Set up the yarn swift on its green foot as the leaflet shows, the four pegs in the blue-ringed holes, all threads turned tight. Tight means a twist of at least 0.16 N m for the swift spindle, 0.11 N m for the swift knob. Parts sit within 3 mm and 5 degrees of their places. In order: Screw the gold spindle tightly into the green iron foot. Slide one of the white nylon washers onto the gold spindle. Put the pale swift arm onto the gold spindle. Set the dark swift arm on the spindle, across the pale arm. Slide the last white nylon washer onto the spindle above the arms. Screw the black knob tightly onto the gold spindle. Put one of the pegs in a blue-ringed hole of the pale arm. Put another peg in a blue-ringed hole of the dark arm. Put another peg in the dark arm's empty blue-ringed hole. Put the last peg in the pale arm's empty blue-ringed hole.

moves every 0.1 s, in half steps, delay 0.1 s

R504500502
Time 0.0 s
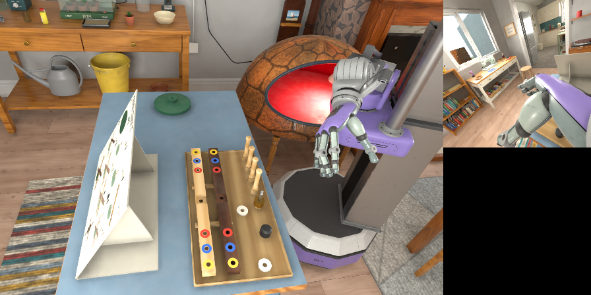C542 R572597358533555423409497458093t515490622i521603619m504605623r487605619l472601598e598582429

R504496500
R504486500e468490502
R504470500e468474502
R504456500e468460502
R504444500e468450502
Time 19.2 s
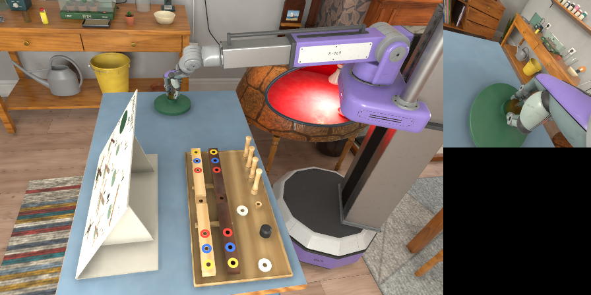C542 R459664518500600498446501584024t516526622i524565623m507566622r492528565l483531556e504608497

R502500500502598498500
R502502500502582498500t502514496i498490498m500494498
R502502498502556498500t501505499i500497499m500498499r500500499
R502502498502530498500t501500500i500501500m500501500r500500499l499500500
R502502500500510498500t501499500i500501500r499500500l499500500
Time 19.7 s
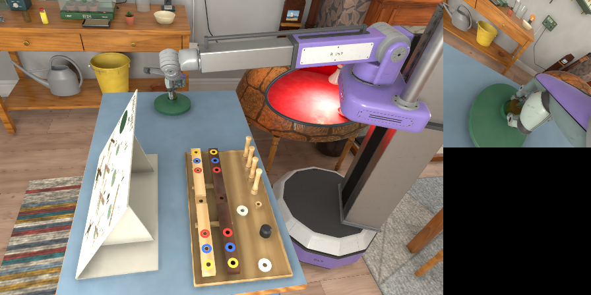C542 R459664517499600500511500599026t514525622i524566623m507567622r492528565l483531556e489608492

R502502500500492500500m500500499r499500500l501500500
R502500500500466500500t501499500i499500500m500501500r501500500l501500500
R502500500500438500500t501497500i499503500m500503500r501500500
R504500500500412500500t500495500i499507499m500506500r500500503l500500502
R504498502500396500500t500496500i500508499m500506500r499501506l500500509
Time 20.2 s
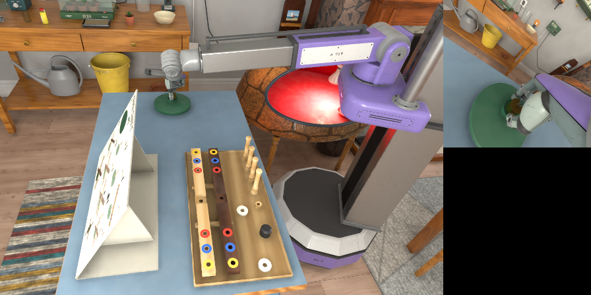C542 R458664517500600500484500599031t516523622i524569623m507570622r492528565l483531556e498609494

R504498502500388502500t499499500i500504499m500503500l499500507
R504498502498386502500i500501500l499501510
R504500502498384502500r500501503
R502498502498384502500t500501500r500501503
R502498502498386504500i500499500r500501503
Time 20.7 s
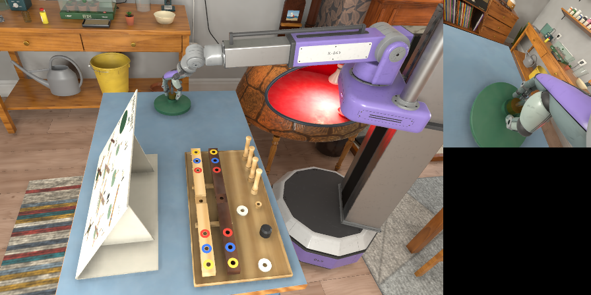C542 R459664517502600500410502543038t515521622i523574623m507574622r491530574l482531567e515608511

R502496504498386504500r500501503l500501502
R502496504498386504500l500501502
R500496504496384502500r500501502l500501502
R500498502496384502500
R500498502496388502500t500501500l501500502
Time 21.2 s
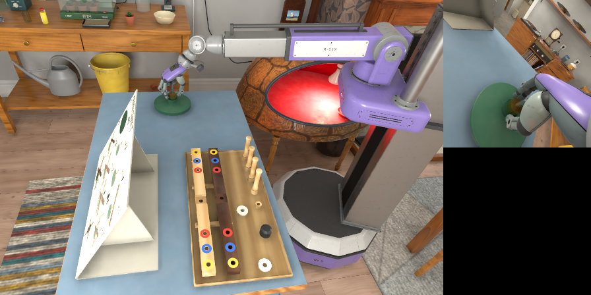C542 R459664517501600501414501449037t515521622i523574623m507574622r491531578l482532569e508608532

R502498504496408500500t500505500i500497500m500496500
R502498504496436500500
R502498502498464500500t500504500i500497500m500496500
Rt500504500i500497500m500496500
Rt500499500i500497500m500496500
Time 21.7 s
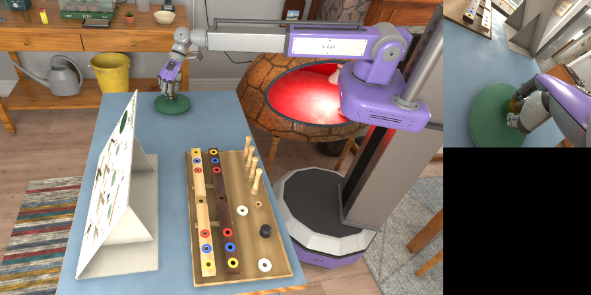C542 R459664517499600500457500410030t515525622i523570623m507570622r492532579l482532571e497608539

Ri500497500m500496500
Ri500497500m500501500
hold
Rt500508499m500497499r500499498l500500499
R502502502t501514496i499495499m499493498r500499496l501499497
Rt501511497i500496499m500494498l502499496
Rt501511497i499495499m500494498r500499496l502499496
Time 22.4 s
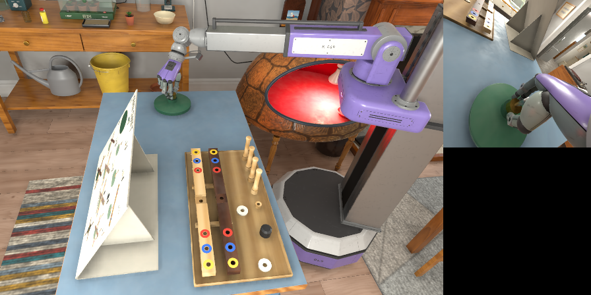C542 R459664517500600500457500410026t515527622i523568623m506567622r492531577l482531569e496608539

R502500502t501511497i499494499r500499496l502500496
Rt501512497m499494498r500499496l501499496
Rm499493498r500499496l501499496
R502500502500510500500r500499496l501499496
R502500502500528500500t501513496i499493498r500499496
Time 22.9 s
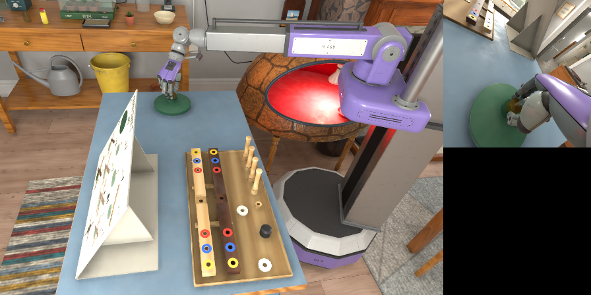C542 R459664517500600500457500410026t515527622i523568623m506567622r492530572l484530562e497608539

R502502500500556500500r500499496l500500498
R502502500500586500500r500499496l500501498
R502502500500606500500t501515496i499493499m500492498r500499496
R502500502500614500500t501517494i499492498m500491497r500500496l500501499
R502500500502616502500l500501499
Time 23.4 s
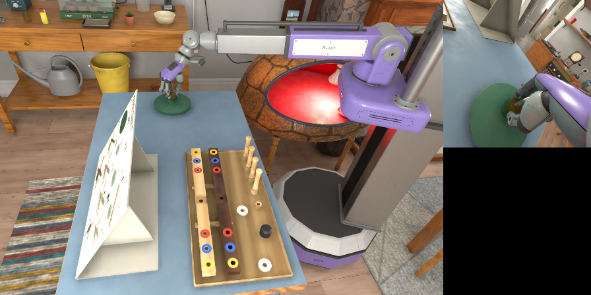C542 R459664517501600499412501453025t515527622i523567623m506567623r492528567l483530558e512608529

R502502500502614502500t501516495r500500497
R502500500502614502500r500500497
R502500500502614500500
R502500500504616500500
R502500502504616500500
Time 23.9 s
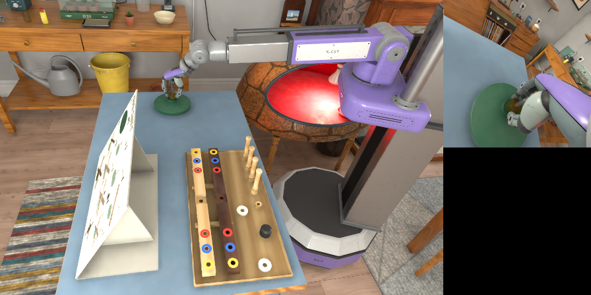C542 R459664517501600498412501547025t514527621i523567622m506567623r492528564l483531557e513608506

R502500502502616500500
R500500502502614498500
R500500502502606498500
R502500502502594498500
R502500502502572498500t502509498i500497500m500496499r500500499
